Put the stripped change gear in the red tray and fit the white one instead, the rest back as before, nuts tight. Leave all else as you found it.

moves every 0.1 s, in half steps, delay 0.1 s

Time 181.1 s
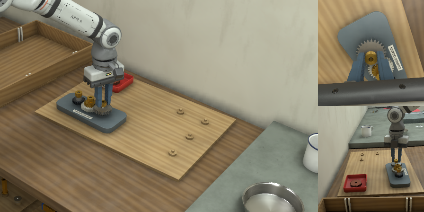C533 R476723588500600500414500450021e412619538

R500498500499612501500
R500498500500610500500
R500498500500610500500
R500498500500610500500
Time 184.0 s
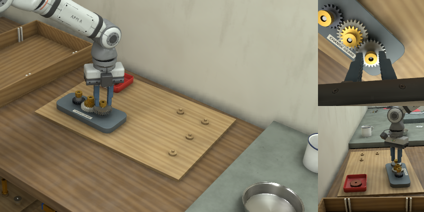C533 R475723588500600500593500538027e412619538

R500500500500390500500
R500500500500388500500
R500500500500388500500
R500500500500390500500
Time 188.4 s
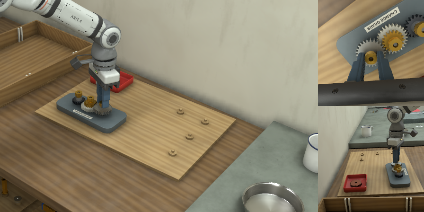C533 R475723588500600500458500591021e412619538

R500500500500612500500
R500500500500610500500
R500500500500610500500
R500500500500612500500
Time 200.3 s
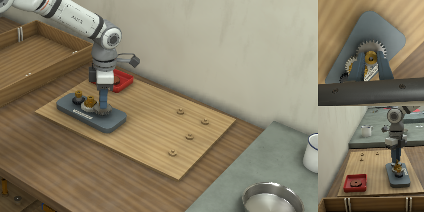C533 R476724588500600500514500401021e412619538

R500500500500538500500
R500500500500572500500
R500500500500594500500
R500500500500604500500
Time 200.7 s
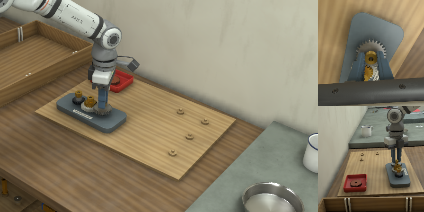C533 R476724588500600500478500403021e412619538

R500500500500610500500
R500500500500612500500
R500500500499610501500
R500500500499610501500
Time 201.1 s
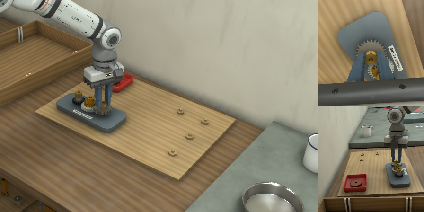C533 R476724588500600500413500450021e412619538

R500500500500612500500
R500500500500612500500
R500500500499610501500
R500500500499610501500
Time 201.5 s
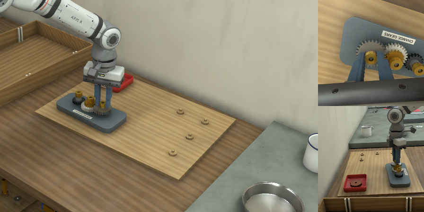C533 R476724588500600500405500530021e412619538

R500500500500610500500
R500500500500612500500
R500500500500612500500
R500500500500610500500
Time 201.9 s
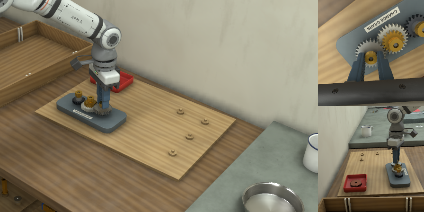C533 R476724588500600500468500595021e412619538

R500500500500610500500
R500500500500612500500
R500500500500612500500
R500500500501610501500
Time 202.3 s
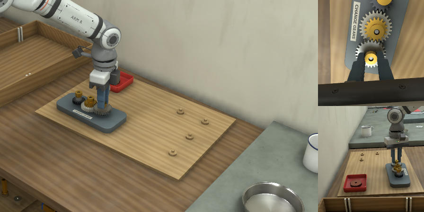C533 R476724588500600500548500588021e412619538

R500500500501610501500
R500500500500610500500
R500500500499612501500
R500500500499610501500
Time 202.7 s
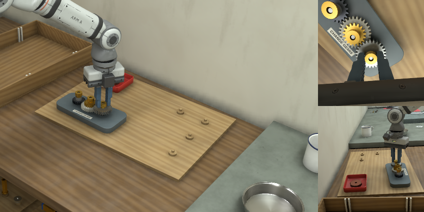C533 R476724588500600500594500534021e412619538

R500500500500602500500
R500500500500588500511
R500500500500554500500
hold
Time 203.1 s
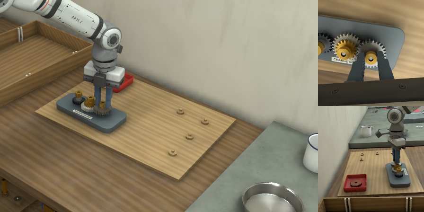C533 R476724588500600500594500467021e412619538

hold
hold
hold
R500498500500478500500
R500498500500452500500
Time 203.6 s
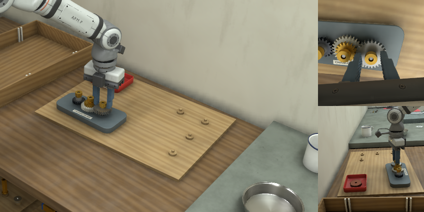C533 R476724588500600500594500465032e412619538

R500500500500424500500
R499500499500402500500
R499500499500392500500
R500500500501392499500
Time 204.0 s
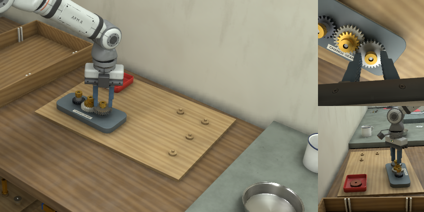C533 R475724588500600500599500516032e412619538

R500500500500412500500
R500500500500438500500
R500500500500468500500
R500498500500490500500
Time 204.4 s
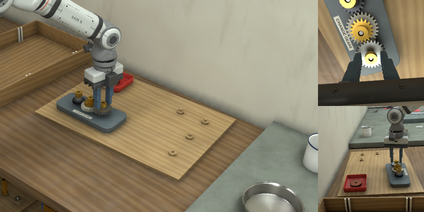C533 R475724588500600500569500572032e412619538

hold
R500500500500500500478
hold
hold
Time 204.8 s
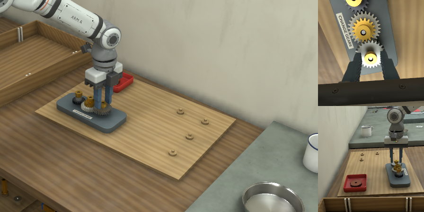C533 R476724588500600500565500576032e412619538

hold
hold
hold
R500498500500504500500
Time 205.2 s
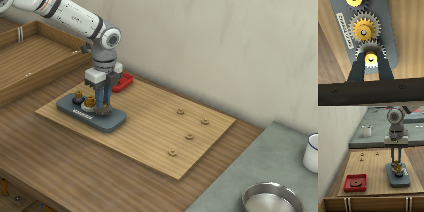C533 R475724588500600500565500576021e412619538

R500498500500522500500
R500498500500546500500
R500498500500576500500
R500500500500600500500
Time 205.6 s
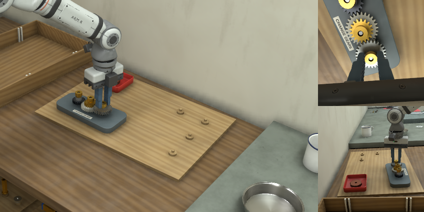C533 R475724588500600500577500564021e412619538

R500500500500610500500
R500500500500608500500
R500500500500590500500
R499500499500562500511
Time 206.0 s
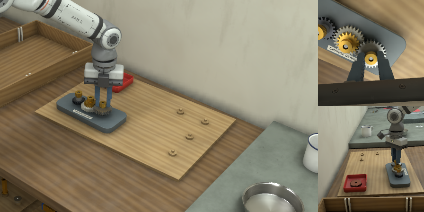C533 R476724588500600500600500493021e412619538

R499500499500534500500
hold
hold
hold
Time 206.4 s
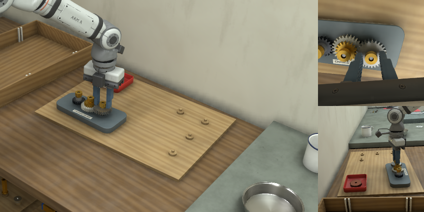C533 R475724588500600500593500464032e412619538

hold
R500492500
R500482500
R499464499
R494446494500500500540
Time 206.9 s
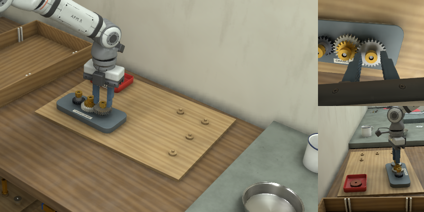C533 R475722588500600500593500464032e411618538

R478434483500500500540
R462428470500500500540
R453430462500500500540
R454438464
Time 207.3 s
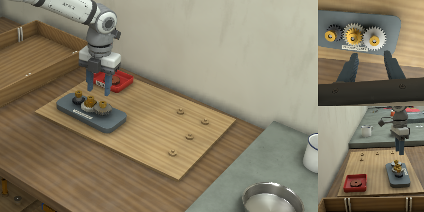C533 R471709585500600500593500464049e404612532

R468458475
R483478488
R494492497
hold
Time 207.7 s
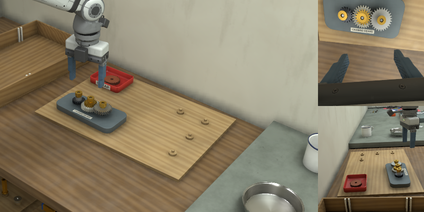C533 R464699579501600500593500464080e396607525

hold
hold
hold
hold
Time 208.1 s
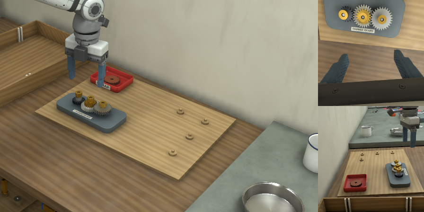C533 R464699579500600500593500464080e395607525

hold
hold
hold
hold
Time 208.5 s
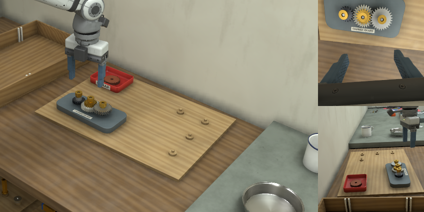C533 R464699579500600500593500464080e395607525

done
